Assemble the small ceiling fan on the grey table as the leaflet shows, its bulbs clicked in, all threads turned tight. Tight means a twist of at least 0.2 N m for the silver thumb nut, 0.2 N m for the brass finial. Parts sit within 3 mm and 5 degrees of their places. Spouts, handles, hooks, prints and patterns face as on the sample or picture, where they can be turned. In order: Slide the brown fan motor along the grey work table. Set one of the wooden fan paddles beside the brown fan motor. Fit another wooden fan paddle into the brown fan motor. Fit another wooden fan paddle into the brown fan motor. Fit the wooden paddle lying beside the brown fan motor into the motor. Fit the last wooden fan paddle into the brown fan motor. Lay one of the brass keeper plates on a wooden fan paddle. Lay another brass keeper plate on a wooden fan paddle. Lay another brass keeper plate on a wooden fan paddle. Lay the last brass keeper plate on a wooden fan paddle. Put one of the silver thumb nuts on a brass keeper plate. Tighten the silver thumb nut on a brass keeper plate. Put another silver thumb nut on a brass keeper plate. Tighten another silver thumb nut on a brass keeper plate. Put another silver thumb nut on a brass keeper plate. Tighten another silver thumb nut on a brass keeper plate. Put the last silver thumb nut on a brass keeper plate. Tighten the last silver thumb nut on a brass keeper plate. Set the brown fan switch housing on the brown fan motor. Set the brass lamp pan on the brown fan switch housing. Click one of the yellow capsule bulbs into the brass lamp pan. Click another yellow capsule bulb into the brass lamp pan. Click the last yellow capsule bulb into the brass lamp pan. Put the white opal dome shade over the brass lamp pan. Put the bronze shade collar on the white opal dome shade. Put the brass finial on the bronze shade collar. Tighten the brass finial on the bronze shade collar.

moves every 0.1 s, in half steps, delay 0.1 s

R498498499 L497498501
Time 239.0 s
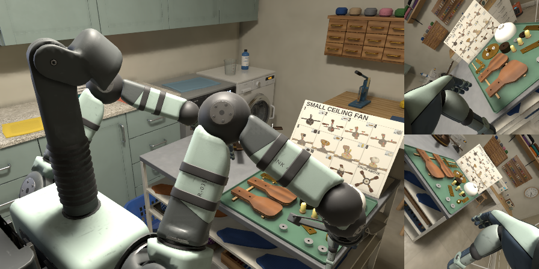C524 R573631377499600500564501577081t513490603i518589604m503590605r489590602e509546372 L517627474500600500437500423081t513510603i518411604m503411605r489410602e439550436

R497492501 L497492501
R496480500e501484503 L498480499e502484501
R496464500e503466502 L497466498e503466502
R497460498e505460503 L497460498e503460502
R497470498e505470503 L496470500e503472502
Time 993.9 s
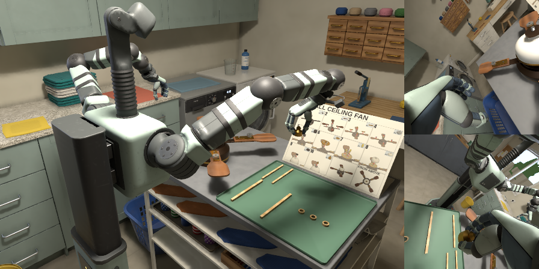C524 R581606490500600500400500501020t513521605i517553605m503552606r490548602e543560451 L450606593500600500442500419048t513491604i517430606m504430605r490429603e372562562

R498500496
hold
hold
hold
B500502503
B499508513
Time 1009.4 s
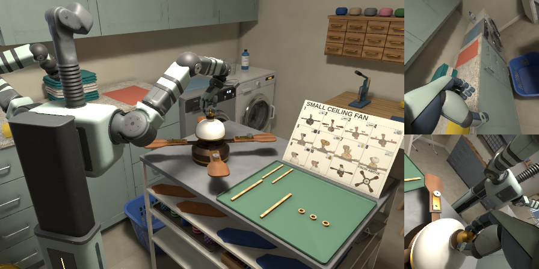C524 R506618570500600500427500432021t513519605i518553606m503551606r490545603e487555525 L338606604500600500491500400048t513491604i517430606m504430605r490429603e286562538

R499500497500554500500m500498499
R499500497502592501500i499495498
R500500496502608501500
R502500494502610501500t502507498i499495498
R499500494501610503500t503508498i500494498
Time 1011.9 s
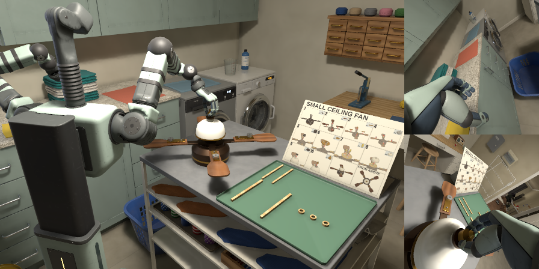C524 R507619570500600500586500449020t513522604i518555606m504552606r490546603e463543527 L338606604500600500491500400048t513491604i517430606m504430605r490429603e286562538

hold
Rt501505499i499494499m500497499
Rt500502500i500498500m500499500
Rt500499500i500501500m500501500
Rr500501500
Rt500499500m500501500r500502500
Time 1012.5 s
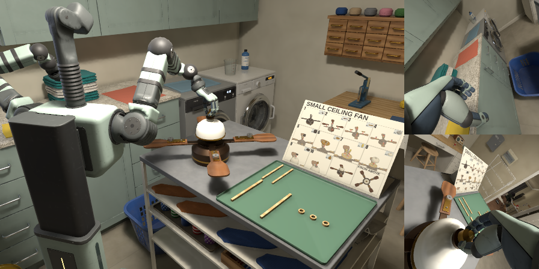C524 R507619570500600500586500450022t513520605i518556606m503553606r490546603e463543527 L338606603500600500491500400048t513491604i517430606m504430605r490429603e286562538

Rt500498500i500500499
Rt500496500i500503500m501503500r500504500
Rt500494500i500507499m501509499r500509500
Rt500496500i499507499m500511498r500510500
Rt500499500i499504499m499506499r500510500
Ri499500500m499501500r500508500
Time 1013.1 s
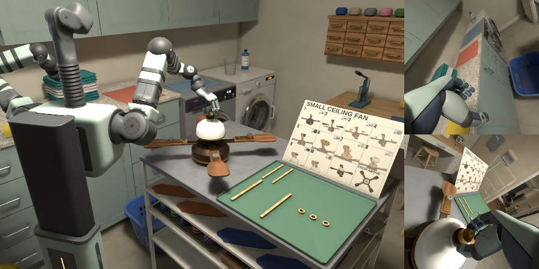C524 R507619570500600500587500450036t513515605i518563605m504563605r489556603e463543527 L338606604500600500491500400048t513491604i517430606m504430605r490429603e286562538

Ri500499500
R502500497500490500500t500498500i500501500m500501500r500505500
R502500497500452500500t500495500i500505500m500505500r500506499
R500498496500412500500
R499496494500394500500
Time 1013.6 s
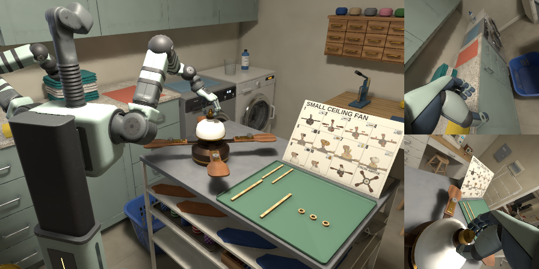C524 R507619570500600499596500471040t513513605i517566605m503566605r489566602e464540523 L338607604500600500491500400048t513491604i517430606m504430605r490429603e286562538

R499498494502390501500
R499500497502390501500
R500502500502396501500
R500502500501424498500e566516428
R500502500500450500500e595546444
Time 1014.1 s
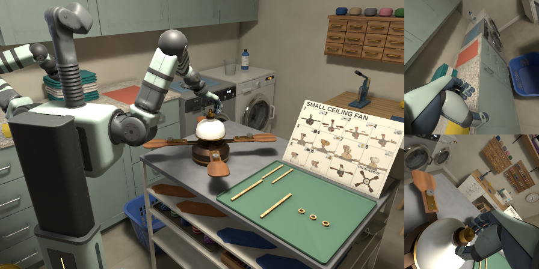C524 R506618570500600500579500562044t513511605i517568605m503568605r489568602e477534497 L338606603500600500491500400048t513491604i517430606m504430605r490429603e286562538

R498500499500462500500e605566453
R502500497500466500500e593570462
R500500496500466500500e572566468
R500500496500464500500e559562474
R498500496500442500500e565584468
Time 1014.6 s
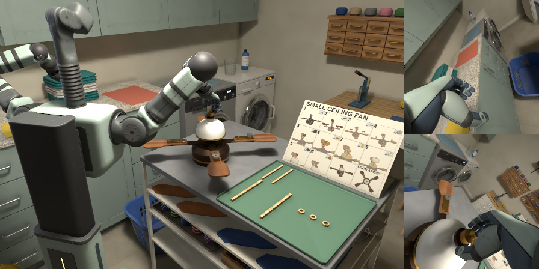C524 R506618570500600500553500585044t513511605i517568605m503568605r489568602e500549484 L338606603500600500491500400048t513491604i517430606m504430605r490429603e286562538

R497500498498416499500e571608469
R498502499500396500500e562612485
R503502499500390500500e540582508
R502500497500390500500e517542532
R499498497501388498500
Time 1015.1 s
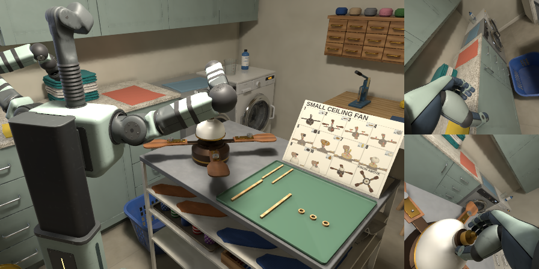C524 R507619570500600500475500597044t513511605i517568605m503568605r489568602e515572479 L338606603500600500491500400048t513491604i517430606m504430605r490429603e286562538

R496498500501388498500
R496496500501388498500t500502500i500499500m500499500
R497498498501390498500t500505500i500496500m500496500r500496500
R498496499503390499500t500505500i500495500m500495500r500495500
R498494499502388501500t500501500i500498500m500498500e409448618
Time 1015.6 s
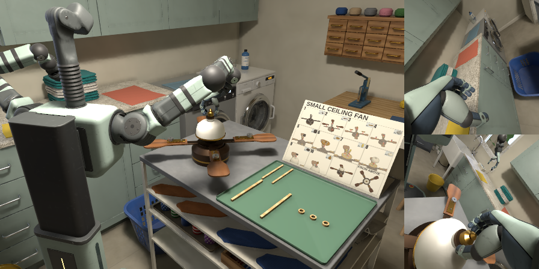C524 R507619570500600500405500531040t513514605i517566605m503566605r489566602e508562500 L338606603500600500491500400048t513491604i517430606m504430605r490429603e286562538

R497492498500386500500t500505500i500498500m500499500e420470596
R499494490498388499500t500501500m500499500e438490576
R501498491500390500500t500503500e453506563
R500500493500420500500t500499500e472510541
R499500497500464500500m500499500
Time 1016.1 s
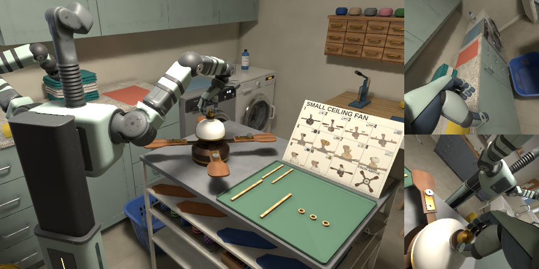C524 R506618570500600500422500437034t513517605i517563605m503563605r489563602e489555523 L338606603500600500491500400048t513491604i517430606m504430605r490429603e286562538

hold
R499498497500500500500t500501500
Rt500504500i500496500m500496500r500497500
Rt500505500m500495500r500496500
Rt500505500i500496500m500495500r500496500
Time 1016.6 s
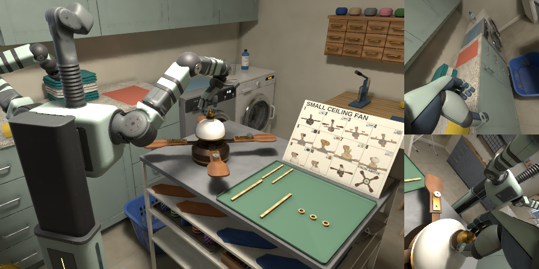C524 R506618570500600499427500431031t513517605i517561605m503560605r489562602e487555526 L338606603500600500491500400048t513491604i517430606m504430605r490429603e286562538

R499500497t499500500i500496500m500495500r500496500
Ri500496500m500495500r500496500
Ri500496500m500495500r500496500
Ri500496500m500495500r500496500
Ri500496500m500495500r500496500
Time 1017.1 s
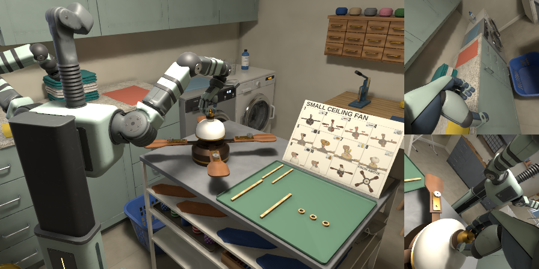C524 R506618570500600499427499432024t513517605i517555605m503553605r490556602e487556526 L338606603500600500491500400048t513491604i517430606m504430605r490429603e286562538

Ri501495500m500497500r500496500
Rt500504499i500499500m500499499r500495500
Rt500509498i500498499m500498498r500494500
Rt501512498i500497499
R499500497502532501500t500510499m500497499
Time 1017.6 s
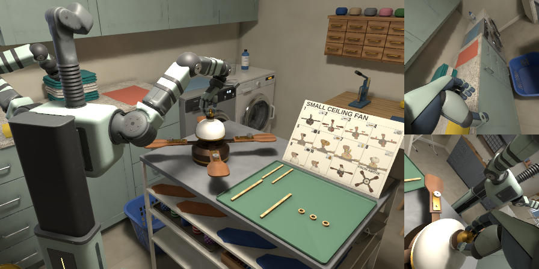C524 R506618570500600499427500432021t513519604i518553605m503552605r489548602e487556526 L338606604500600500491500400048t513491604i517430606m504430605r490429603e286562538

R499500497502576501500t500507499
R499500497502604501500
R499500497500610500500
R499500497500610500500i499497499
R499502497500612500500t502508499m501496499
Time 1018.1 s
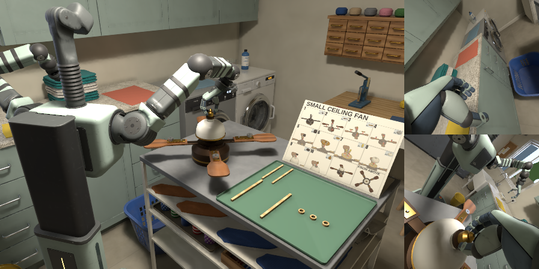C524 R506618570500600500400500500021t511519605i518553605m503552606r490547602e497555512 L338606603500600500491500400048t513491604i517430606m504430605r490429603e286562538

R499502497502610501500t503508498i499496498m501495498
R498502496502610501500t503509498
R499502494499610502500
R498502496499610502500i500496499e529542428
R498502496499612502500e533558452
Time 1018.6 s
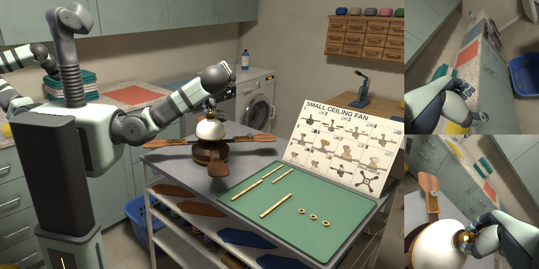C524 R506618570500600500446500584020t512520604i517553605m503553606r490547602e508559484 L338606604500600500491500400048t513491604i517430606m504430605r490429603e286562538

R498502496498612499500m500493498e528554485
R499502494498612499500m500494498e514526519
R500502493498610499500e494486543
R497500493498612499500
R497500493498610499500e436404587
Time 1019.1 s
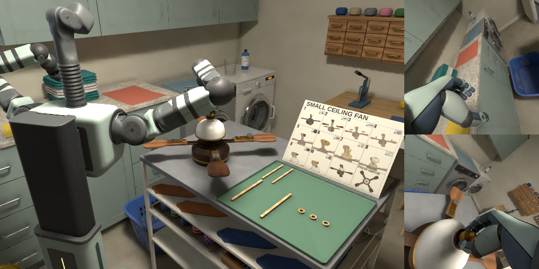C524 R507618571500600501542499591020t514522604i518554605m503555606r490547602e513567482 L338606604500600500491500400048t513491604i517430606m504430605r490429603e286562538

R497500493497612501500e401386601
R497500493497612501500e371390610
R498500492498612499500t499505499m501491497e354414616
R498500492498612499500e351448616
R498498492498612499500e361484616
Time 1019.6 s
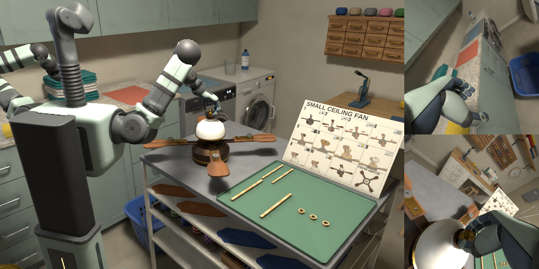C524 R507619570500600501599500513020t516523604i518555605m503554606r490547602e487542506 L338606604500600500491500400048t513491604i517430606m504430605r490429603e286562538

R497498493499610502500e375514612
R496496495500580500500t496505499i499494498
R493496496500536500500e460518541
hold
hold
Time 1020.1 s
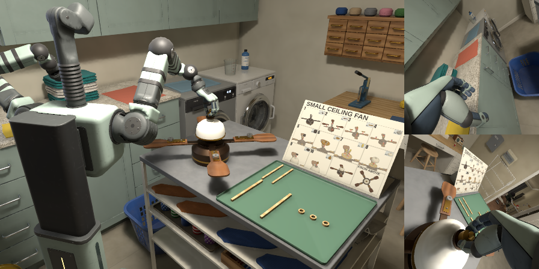C524 R508619570501600500586500449020t515521604i518554605m504553606r490547602e463543526 L338606604500600500491500400048t513491604i517430606m504430605r490429603e286562538

Ri500495499
Rt498503500i500498500m500497499
Rt500500499i500501500m500501500
Rt500499500r500501500
R495498497m500501500
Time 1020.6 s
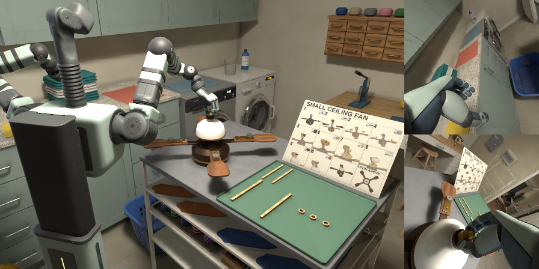C524 R507619570501600500586500449022t515520605i518555605m504554606r490547602e463542527 L338606604500600500491500400048t513491604i517430606m504430605r490429603e286562538

Rt500499500i500500499r500502500
Rt500498500i500500499m500502500r500503500
Rt500495500i499504500m500506500r500507500
Rt499496500i499506500m500508499r500511500
Rt498498500i499506500m500506499r500511500
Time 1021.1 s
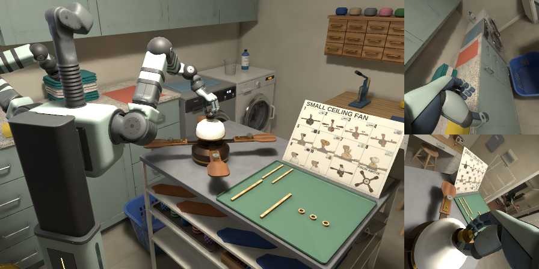C524 R507619570500600500586500450030t515517605i518559605m504558606r489552602e462543527 L338606604500600500491500400048t513491604i517430606m504430605r490429603e286562538

Rt498500500i500502500r500509500
hold
hold
R502498497500468500500t500497500i500503500m500503500r500505500
R502498497500424500500t500495500i500505500m500505500r500506500
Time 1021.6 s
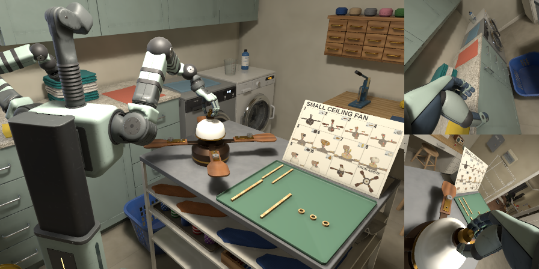C524 R507619570500600500587500451034t513516605i517563605m504563605r489563602e462543527 L338606604500600500491500400048t513491604i517430606m504430605r490429603e286562538

R500496496500398500500
R499498494500392500500
R499500497500390500500
R500502500502390501500
R502502501502410501500e571510414
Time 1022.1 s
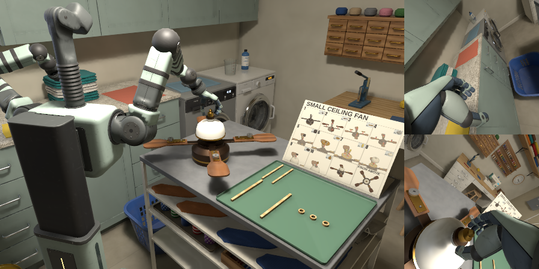C524 R506618570500600500591500542044t513511605i518567605m504568606r489568602e471533505 L338606603500600500491500400048t513491604i517430606m504430605r490429603e286562538

R501502498500438500500e595538435
R499500497498456499500e614566447
R501500498500462500500e606576456
R502500497500462500500e583574462
R500500496500458500500e571574467
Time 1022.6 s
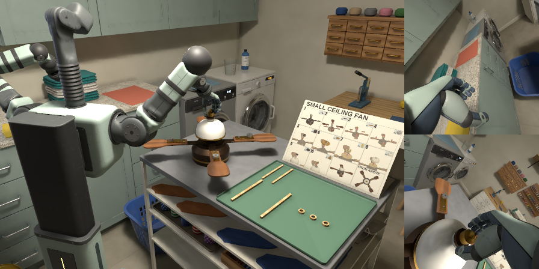C524 R506618570500600500559500581044t513511605i518567605m504568606r489568602e496545487 L338606604500600500491500400048t513491604i517430606m504430605r490429603e286562538

R498500496500434500500e573594463
R497500498500410500500e571612469
R499502497500394500500e557606489
R501502498500390500500e535576515
R501500498500388500500e515534536
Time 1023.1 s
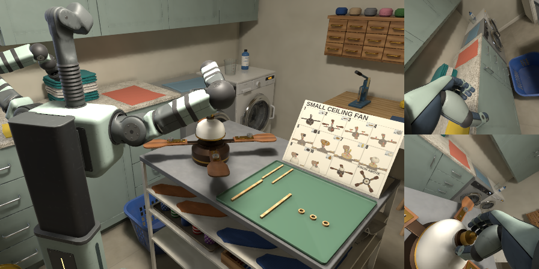C524 R506618570500600500490500600044t513511605i518567605m504568606r489568602e514569478 L338606603500600500491500400048t513491604i517430606m504430605r490429603e286562538

R498500499501388498500
R497498498501388498500
R497496498501388498500t500503500i500499500m500498500r500499500
R497496498503388499500t500505500i500495500m500495500r500495500
R497494501503390499500e413434627
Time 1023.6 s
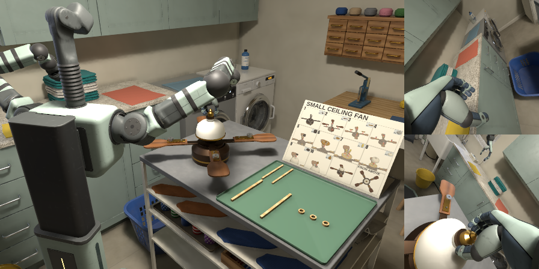C524 R507619570500600500411500545042t513512605i517567605m504567606r489568602e511565495 L338606603500600500491500400048t513491604i517430606m504430605r490429603e286562538

R498494499503388499500i500499500m500499500r500496500e410452613
R499494494500388500500t500507499i500497500m500498499e423476591
R498496492498390499500t500499500i501500500m500499500e442498572
R500498493498394499500t500503500i500497500m500498500e456508558
R500498496498428499500t500498500i500499500
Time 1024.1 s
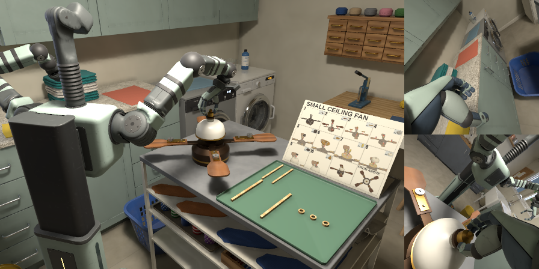C524 R506618570500600500414500449033t513517604i518563605m504563605r489563602e491555521 L338606604500600500491500400048t513491604i517430606m504430605r490429603e286562538

R499500497
R499500497502496501500i500501500
Rt500501500i500499500m500499500r500499500
Rt500505500i500495500m500495500r500496500
Ri500495500r500496500
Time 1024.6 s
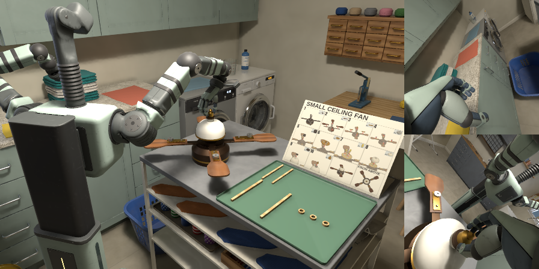C524 R507618570500600500427500432032t513517604i518561605m504561605r489563602e487555526 L338606603500600500491500400048t513491604i517430606m504430605r490429603e286562538

Rt500504500i500495500m499495500r500496500
Rt500499500i500495500m499495500r500496500
Ri500495500m500495500r500496500
Ri500495500m500495500r500496500
Ri500501500m500495500r500496500
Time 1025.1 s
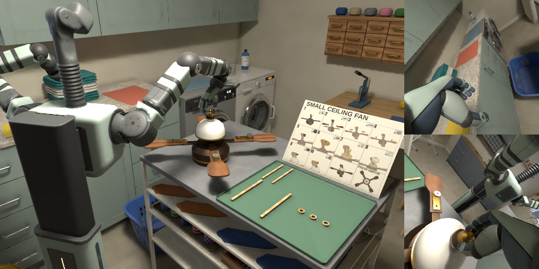C524 R506618570500600500427499432024t513518605i518554606m503553605r490556602e488555526 L338606604500600500491500400048t513491604i517430606m504430605r490429603e286562538

Rm500494500r500496500
Rt500505499i500497499m500499499r500494500
Rt500508499i500494499m500499499r500493500
Rt500505499i500495499
R499498497500504500500
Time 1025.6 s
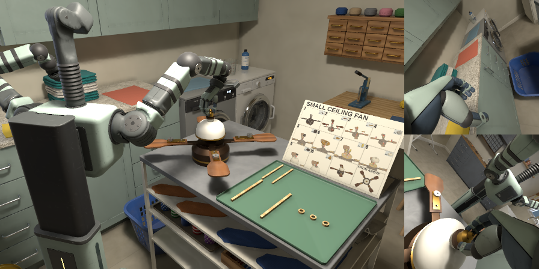C524 R506618570500600500427500432021t513519604i518554606m503552606r489548602e488555526 L338606604500600500491500400048t513491604i517430606m504430605r490429603e286562538

R499500497500540500500t500505499m501498499e528506475
R499500497500582500500t500506499
R500500496502606501500t500507499i499495499m500498499
R500500496502612501500t502507499
R499500497502610501500t503507499i499495499m500497499
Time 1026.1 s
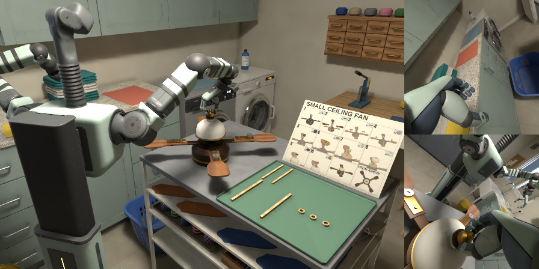C524 R506619570500600500401500484020t511519604i518553605m503551605r490546602e496555515 L338606604500600500491500400048t513491604i517430606m504430605r490429603e286562538

R499500497500610500500t504508499i500494499
R498500496499610502500t504509499
R499500494499612502500e537528396
R499500494500610500500
R496502495500606500500i499494498e531548432
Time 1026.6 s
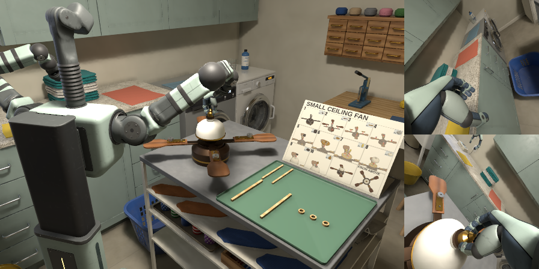C524 R507618571500600500433500575020t511520604i518553606m503552606r490546602e507557488 L338606604500600500491500400048t513491604i517430606m504430605r490429603e286562538

R495502497500606500500e533556459
R496502495497610501500e526548488
R496502495497612501500t505508498m500496498e512520519
R494502494498612499500e492482547
R494502494498610499500e466440569
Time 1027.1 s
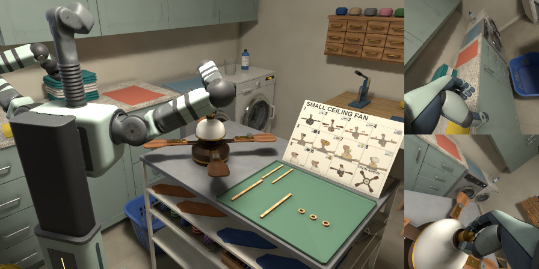C524 R507618570499600500525500597020t512521604i517554606m503553606r490546602e513568479 L338606604500600500491500400048t513491604i517430606m504430605r490429603e286562538

R494500494498610499500e436410590
R493500496498610499500e400390605
R493500496498612499500e369394614
R496500495498614499500e351416619
R496498495498612499500e353452617
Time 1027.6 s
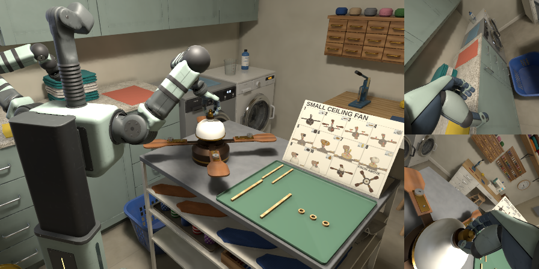C524 R507619570500600501595500531020t514522604i517555606m503553605r490546602e495546501 L338606603500600500491500400048t513491604i517430606m504430605r490429603e286562538

R498498496498610499500t500506499i500491497m500496499e362486614
R497496498500608500500e377514612
R496496500500574500500e420522577
R496496500500530500500
hold
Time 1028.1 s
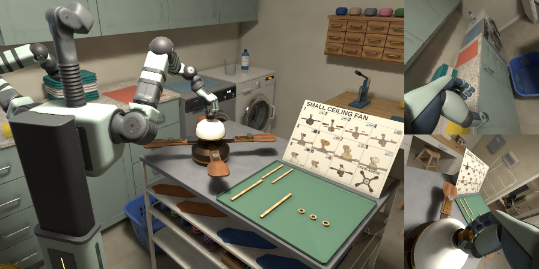C524 R507619570500600500587500450020t514521604i518554606m503552606r490546602e464542526 L338606604500600500491500400048t513491604i517430606m504430605r490429603e286562538

hold
R497496498500500500500t500505499i499492498m501497499
Rt500502500i500497500m500499500
Rt499500500i500501500m500501500
Rt500499500r500501500
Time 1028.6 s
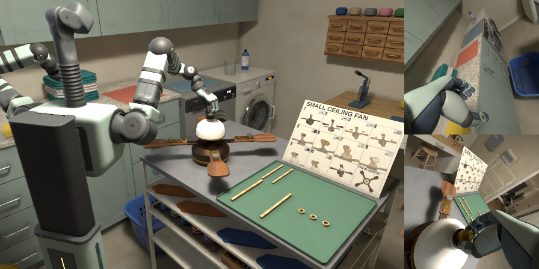C524 R507619570500600500586500449021t514520605i518555606m503552606r490546602e463543527 L338606604500600500491500400048t513491604i517430606m504430605r490429603e286562538

Rm500501500r500502500
Rt500499500i500500499
Rt500497500i500501500m500502500r500503500
Rt500494500i500506499m500507499r500507500
Rt500495500i499506499m500510498r500511500
Rt499498500m501507499r500511500
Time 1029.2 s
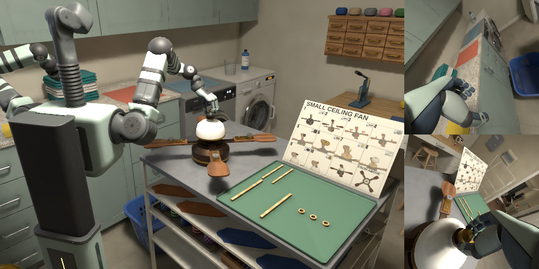C524 R507619570500600500586500449028t514517605i519559606m503556606r489550602e463543527 L338606604500600500491500400048t513491604i517430606m504430605r490429603e286562538

Rt499501500i499501500m501503500r500509500
hold
R501500498500496500500t499500500i500500501m500501500r500504500
R502500497500464500500t500496500i500504500m500504500r500506500
R502498497500422500500t500495500i500505500m500505500
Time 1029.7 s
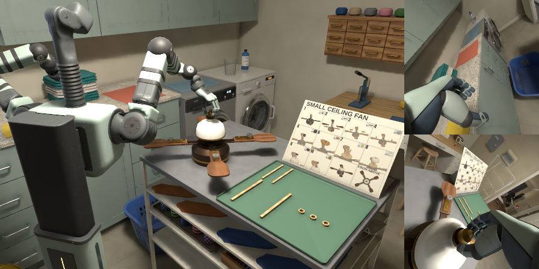C524 R507619570500600500587500450035t513516605i517563605m503563605r489563602e463543527 L338606604500600500491500400048t513491604i517430606m504430605r490429603e286562538

R500498496500396500500
R499498497500390500500
R499500497502390501500
R500502500502390501500
R501502498500408500500e580518411
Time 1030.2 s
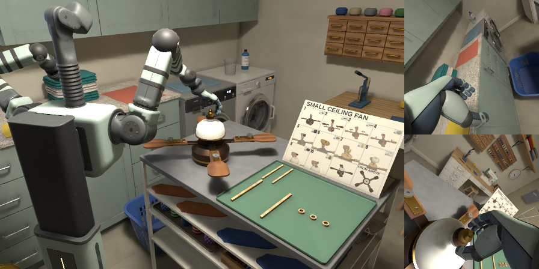C524 R506618570500600500594500534044t512511605i517568605m503568605r489568602e473534504 L338606603500600500491500400048t513491604i517430606m504430605r490429603e286562538

R501502498500432500500e611554426
R499502497500446500500e628584436
R501500498500450500500e615596449
R502500497498440499500e597602455
R499500497498418499500e587614460
